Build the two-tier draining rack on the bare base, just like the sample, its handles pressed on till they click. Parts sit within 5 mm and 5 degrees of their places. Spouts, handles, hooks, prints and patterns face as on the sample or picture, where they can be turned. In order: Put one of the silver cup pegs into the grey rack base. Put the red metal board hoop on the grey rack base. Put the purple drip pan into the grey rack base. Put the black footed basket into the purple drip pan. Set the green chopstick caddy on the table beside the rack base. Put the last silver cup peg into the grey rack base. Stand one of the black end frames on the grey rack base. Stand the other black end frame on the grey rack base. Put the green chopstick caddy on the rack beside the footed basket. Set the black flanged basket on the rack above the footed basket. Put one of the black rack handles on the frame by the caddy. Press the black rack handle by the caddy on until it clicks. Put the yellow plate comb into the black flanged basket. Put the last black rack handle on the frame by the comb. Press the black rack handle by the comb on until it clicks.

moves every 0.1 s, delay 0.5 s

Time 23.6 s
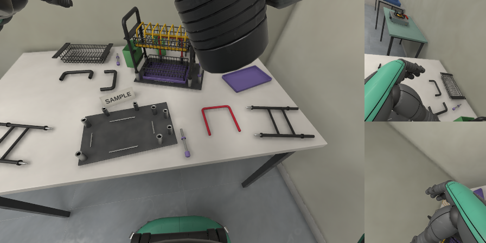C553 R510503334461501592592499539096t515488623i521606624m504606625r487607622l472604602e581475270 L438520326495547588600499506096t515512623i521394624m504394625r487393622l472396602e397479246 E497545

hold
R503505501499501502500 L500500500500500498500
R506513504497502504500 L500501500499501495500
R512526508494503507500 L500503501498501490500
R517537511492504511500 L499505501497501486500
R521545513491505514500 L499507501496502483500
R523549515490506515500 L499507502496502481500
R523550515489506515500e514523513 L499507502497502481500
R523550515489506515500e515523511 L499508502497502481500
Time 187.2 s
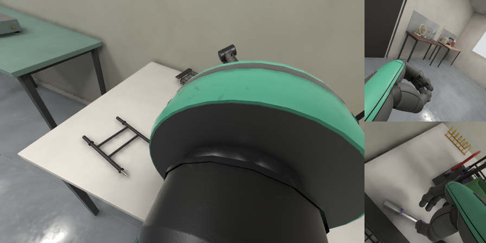C544 R589607414499600499596501474026t515526624i524568625m506568625r490540566l478539560e564555336 L361556179427537558567518572000t516455621i524446625m506448624r491460558l479463554e473604159 E431541

R500514500
R500512500
R500507500
hold
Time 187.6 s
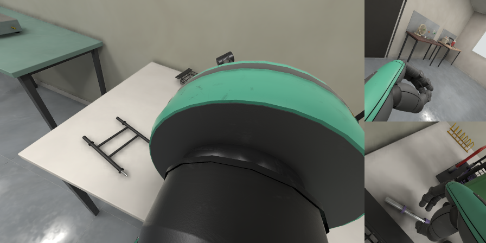C544 R588613414498600499597501474026t515526624i524568625m506568625r490540566l478539560e563556336 L361556179427537558567518572000t516455621i524446625m506448624r491460558l479463554e473604159 E431541

hold
R501500500500500499500t501502500i500498500m500498500
Rt500505500i500496500m500496500
R500501500
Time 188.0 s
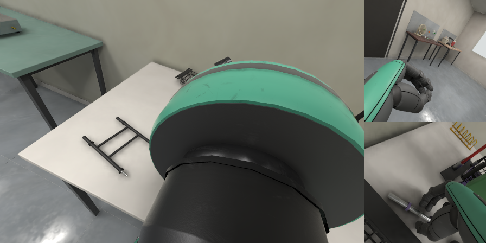C544 R588619414498600499597501474026t515526624i524568625m506568625r490540566l478539560e562558337 L361556179427537558567518572000t516455621i524446625m506448624r491460558l479463554e473604159 E431541

R500501500t500504500i500496500m500496500
Rt500504500i500496500m500496500
Rt500504500i500496500m500496500
Rt500505500i499496500m500496500
Rt500505500i499496500m500496500
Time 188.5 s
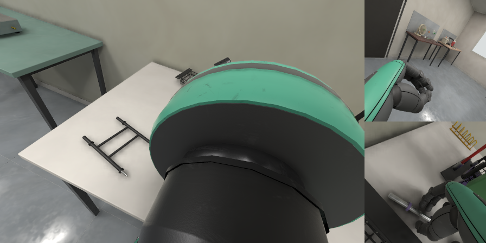C544 R589619414499600499597501474022t515528624i524565625m506565625r490540566l478539560e561558337 L361556179427537558567518572000t516455621i524446625m506448624r491460558l479463554e473604159 E431541

Rt500506499i500496500m500496500
Rt500506499i500496500m500496500
Rt500504500i500495500m500496500
Rt501503499i500499499m500500499
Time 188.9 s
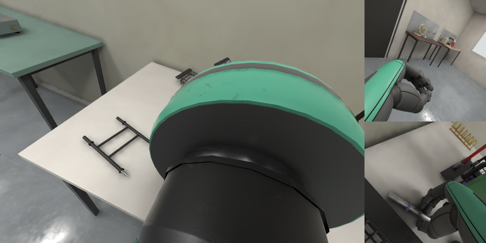C544 R588619414499600499597501474014t515531625i524560625m506560625r490540566l478539560e561558337 L361556179427537558567518572000t516455621i524446625m506448624r491460558l479463554e473604159 E431541

Rt501508497i499498498m500498498r500500498l501501499
Rt501513495i499496497m500496497r500500497l501501497
Rt501514496i499495498m500495498
Rt501512496r500500497l501500497
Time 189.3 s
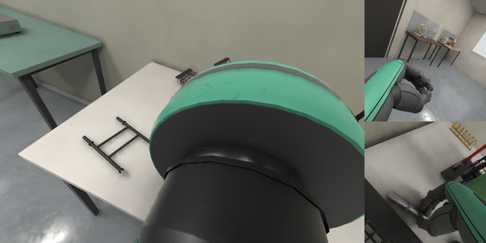C544 R588619414499600499597501474007t515534625i524556626m506556625r490540566l478539560e561558337 L361556179427537558567518572000t516455621i524446625m506448624r491460558l479463554e473604159 E431541

Rr500500497
Ri498494498l500500498
Rr500500497l500500498
hold
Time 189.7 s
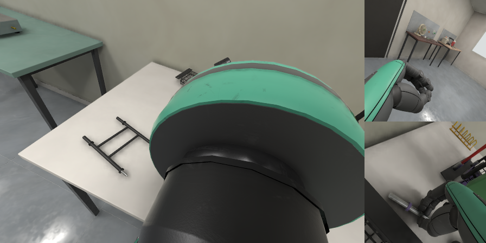C544 R588619414499600499597501474005t515536624i524556625m506556624r490540564l479539558e561558337 L361556179427537558567518572000t516455621i524446625m506448624r491460558l479463554e473604159 E431541

Ri499494498l501499500
hold
hold
hold
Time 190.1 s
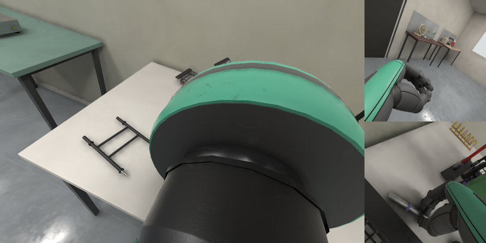C544 R588619414499600499597501474005t515536624i523557625m506557625r490540561l479539555e561558337 L361556179427537558567518572000t516455621i524446625m506448624r491460558l479463554e473604159 E431541

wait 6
R500495500
R500489500
R500482500
R500479499
R500481500
R500485500
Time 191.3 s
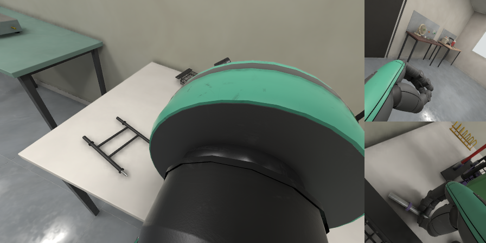C544 R588619414499600499597501474005t515536624i523556625m506557625r490540560l479539554e561558337 L361556179427537558567518572000t516455621i524446625m506448624r491460558l479463554e473604159 E431541

R500492500
hold
hold
hold
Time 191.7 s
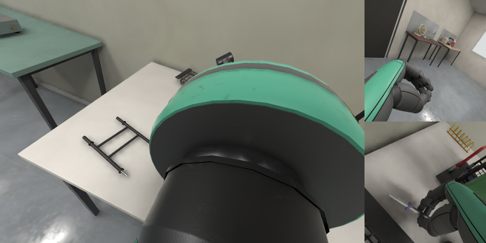C544 R589611414499600499597501474005t515536624i523557625m506557625r490540560l479539554e563556336 L361556179427537558567518572000t516455621i524446625m506448624r491460558l479463554e473604159 E431541

R499490500
R497481500500499500500
R488474499502495499500e511496494
R477473498504491498500
R467476497506486497500
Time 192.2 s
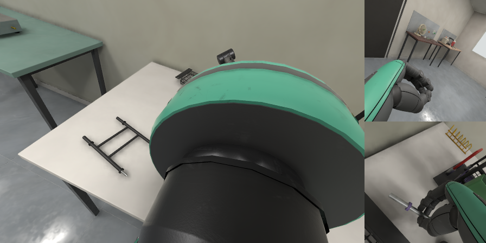C544 R589609414499600499597500474005t515536624i523557625m506557625r490540560l479539554e564556336 L361556179427537558567518572000t516455621i524446625m506448624r491460558l479463554e473604159 E431541

R461480497507484496500
R459485497508483496500
R458486497508482497500
R460487496507482497500e508502491
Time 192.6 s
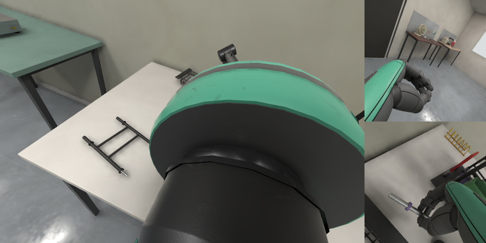C544 R586601414500600501598500478005t515536624i523557625m506557625r490540560l479539554e567555334 L361556179427537558567518572000t516455621i524446625m506448624r491460558l479463554e473604159 E431541

R461487496507482497500e508498493
R463488496507482497500
R464489495507482498500
R465489495507482498500
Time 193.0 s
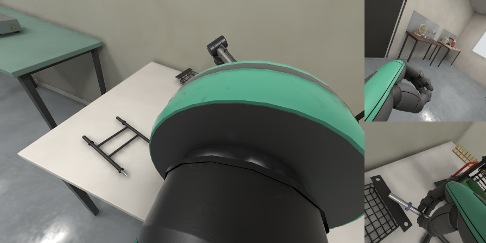C544 R573594414504599510600496497005t515536624i523556625m506557625r490540560l479539554e571557330 L361556179427537558567518572000t516455621i524446625m506448624r491460558l479463554e473604159 E431541

R466489495508482498500
R467490494508482498500
R468491493507482498500e507499493
R468492493507482498500e507498493
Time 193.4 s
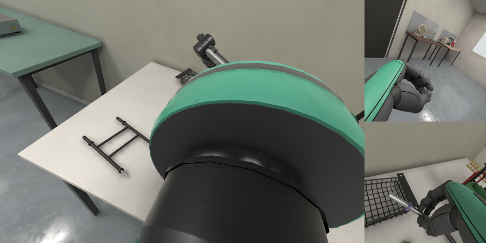C544 R555588414505597523596489524005t515536624i523556625m506557625r490540560l479539554e574558326 L361556179427537558567518572000t516455621i524446625m506448624r491460558l479463554e473604159 E431541

R469492492507482499500e507499492
R470493492508482499500e507500491
R471493491508482499500e505507490
R471493491508482499500e502513489
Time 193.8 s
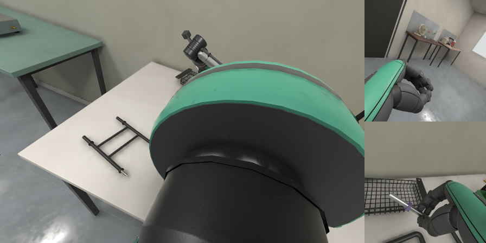C544 R541584412501594534587482546005t515536624i523556625m506557625r490540560l479539554e577559323 L361556179427537558567518572000t516455621i524446625m506448624r491460558l479463554e473604159 E431541

R471494490507482499500
R471494489508482499500
R471496487508482499500
R472496487508482500500e503510487
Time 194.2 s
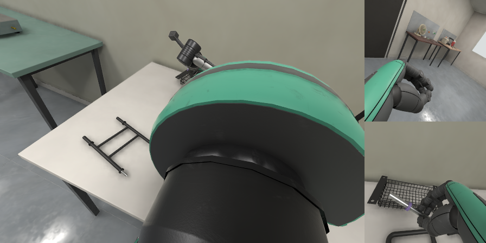C544 R530581410495590543574475562005t515536624i523556625m506557625r490540560l479539554e578558321 L361556179427537558567518572000t516455621i524446625m506448624r491460558l479463554e473604159 E431541

R471495486508482500500e502513486
R470496485509482500500e502509488
R469496483509482499500e505501491
R468497482509482499500e504499494
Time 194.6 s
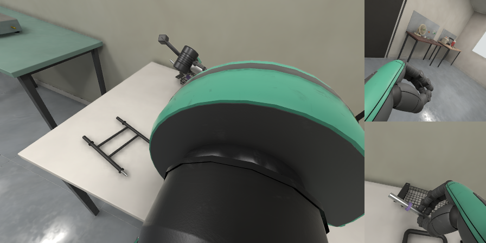C544 R516578406484585551554464577005t515536624i523556625m506557625r490540560l479539554e580562316 L361556179427537558567518572000t516455621i524446625m506448624r491460558l479463554e473604159 E431541

R467497480509483500500e504499495
R466499479510483500500e502501496
R464498477510483499500e499501500
R462498475511483498500e497501504
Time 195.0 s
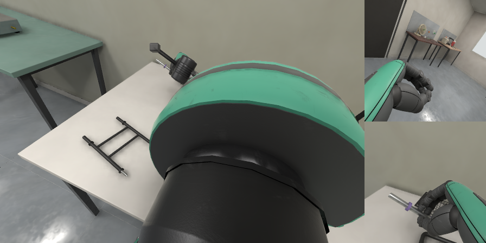C544 R505576402473580554536456582005t515536624i523556625m506557625r490540560l479539554e581565312 L361556179427537558567518572000t516455621i524446625m506448624r491460558l479463554e473604159 E431541

R460498473511484499500e495502507
R461499473510485499500e493503509
R464499474509486498500e492502510
R472500479507489498500e493502509
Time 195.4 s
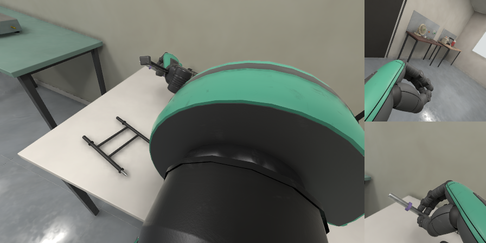C544 R489575394460572557512443581005t515536624i523556625m506557625r490540560l479539554e582565310 L361556179427537558567518572000t516455621i524446625m506448624r491460558l479463554e473604159 E431541

R480499486505493499500e494502508
R490500493503496500500e498500504
hold
hold
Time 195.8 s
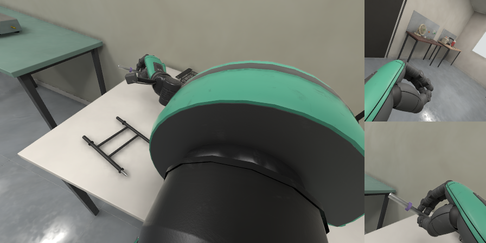C544 R474574385451566557495433574005t515536624i523556625m506557625r490540560l479539554e580565313 L361556179427537558567518572000t516455621i524446625m506448624r491460558l479463554e473604159 E431541

hold
hold
B498501497
B491503489
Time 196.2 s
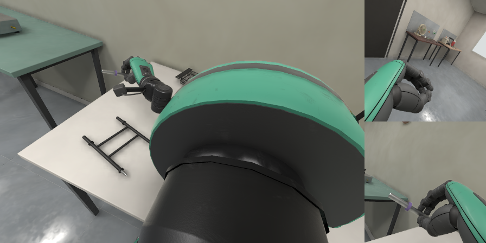C544 R465574378445562556485427567005t515536624i523556625m506557625r490540560l479539554e578566316 L361556179427537558567518572000t516455621i524446625m506448624r491460558l479463554e473604159 E431541

B480507477
B469511463
B460515451
B452519441
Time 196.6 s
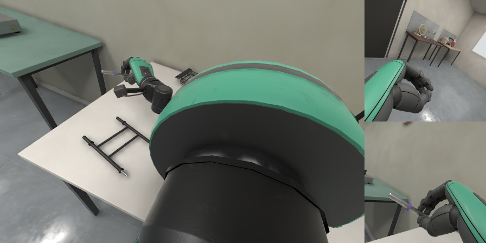C544 R465575379445562556485427567005t515536624i523556625m506557625r490540560l479539554e578566316 L361556179427537558567518572000t516455621i524446625m506448624r491460558l479463554e473604159 E431541

B445522432
B440525425
B436527420
B434528418
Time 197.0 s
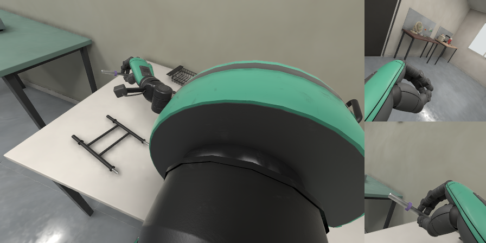C545 R465575378445563556485427567005t515536624i523556625m506557625r490540560l479539554e579566315 L362557179427537558567518572000t516455621i524446625m506448624r491460558l479463554e474604158 E431541

B433528417
B435527419
B438526422
B443523428
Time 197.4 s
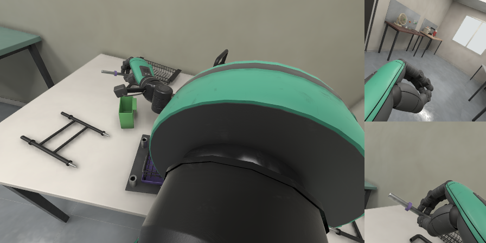C544 R465575378445562556485427567005t515536624i523556625m506557625r490540560l479539554e583566311 L361556179427537558567518572000t516455621i524446625m506448624r491460558l479463554e474604157 E431541

B449520436
B456517447
B465513457
B475509469
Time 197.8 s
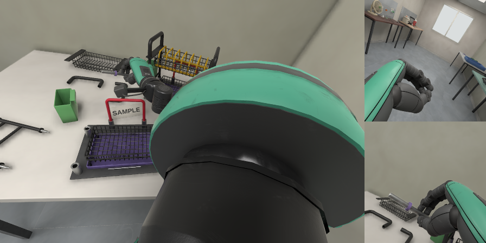C544 R465575379445562556486427567005t515536624i523556625m506557625r490540560l479539554e578566316 L361556179427537558567519572000t516455621i524446625m506448624r491460558l479463554e473604159 E431541

B486505482
B495501492
B500496491
B501492481
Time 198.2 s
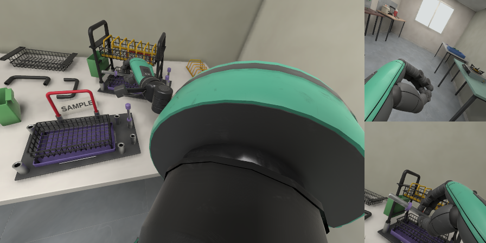C544 R465574379445562556486427567005t515536624i523556625m506557625r490540560l479539554e580566314 L361556179427537558567519572000t516455621i524446625m506448624r491460558l479463554e473604159 E431541

B500488468
B500484457
B500479447
B500476439
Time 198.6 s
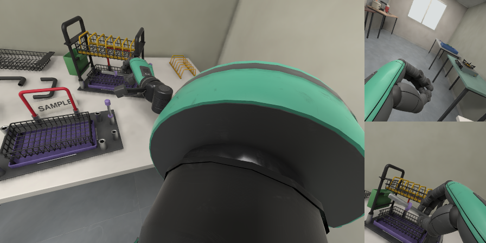C544 R465574379445562556486427567005t515536624i523556625m506557625r490540560l479539554e577566317 L361556179427537558567518572000t516455621i524446625m506448624r491460558l479463554e473604160 E431541

B499473431
B499472424
B499470419
B499469416
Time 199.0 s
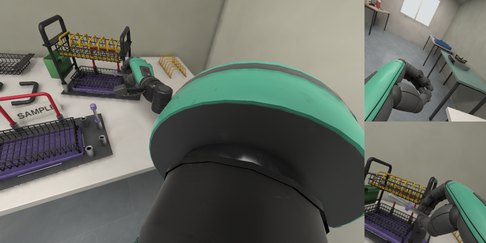C544 R465574379445562556485427567005t515536624i523556625m506557625r490540560l479539554e578566317 L361556179427537558567518572000t516455621i524446625m506448624r491460558l479463554e473604159 E431541

B499467415
B500468415
B500469418
B499470421
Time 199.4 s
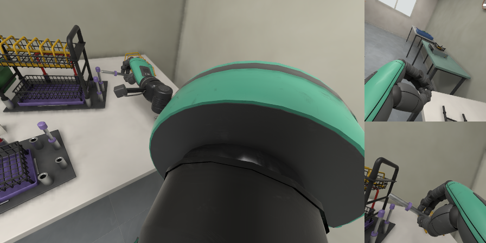C544 R465575379445562556485427567005t515536624i523556625m506557625r490540560l479539554e581566316 L361556179427537558567518572000t516455621i524446625m506448624r491460558l479463554e472604162 E431541

B499472427
B500475433
B500478442
B500481451
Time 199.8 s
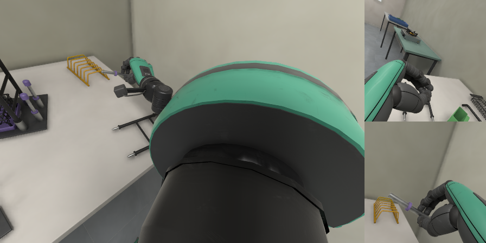C544 R465575378445562556485427567005t515536624i523556625m506557625r490540560l479539554e581566315 L361556179427537558567518572000t516455621i524446625m506448624r491460558l479463554e472604161 E431541

B500485462
B500490472
B500494484
hold
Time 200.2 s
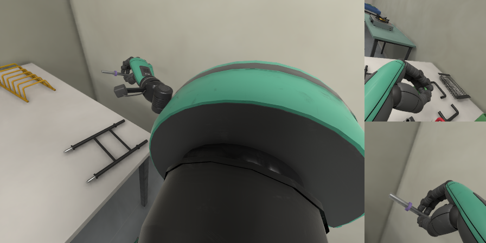C544 R465575378445562556486427567005t515536624i523556625m506557625r490540560l479539554e580566316 L361556179427537558567519572000t516455621i524446625m506448624r491460558l479463554e472604161 E431541

hold
hold
hold
hold
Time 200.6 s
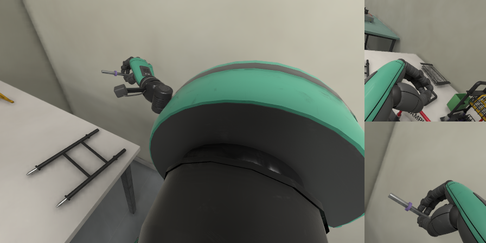C545 R465575378445562556486427567005t515536624i523556625m506557625r490540560l479539554e578566316 L361556179427537558567519572000t516455621i524446625m506448624r491460558l479463554e473604159 E431541

E502500
E514499
E539496
E572493
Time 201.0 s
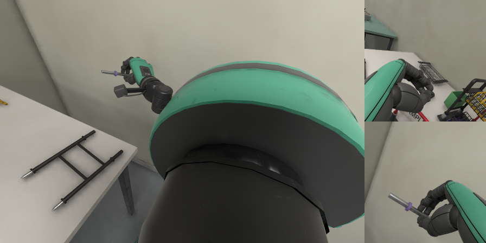C544 R465574379445562556485427567005t515536624i523556625m506557625r490540560l479539554e578566316 L361556179427537558567518572000t516455621i524446625m506448624r491460558l479463554e473604159 E431541

E606490
E634487
E651485
E656484
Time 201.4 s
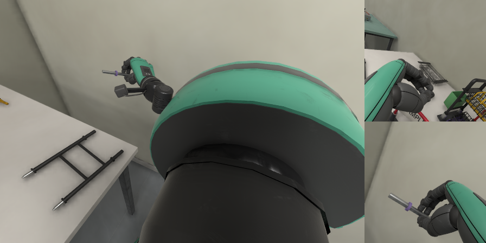C545 R468574379447562557487427567005t515536624i523556625m506557625r490540560l479539554e580566314 L360556182429537560568518571000t516455621i524446625m506448624r491460558l479463554e471604160 E432541

E648485
E628487
E599490
E562494
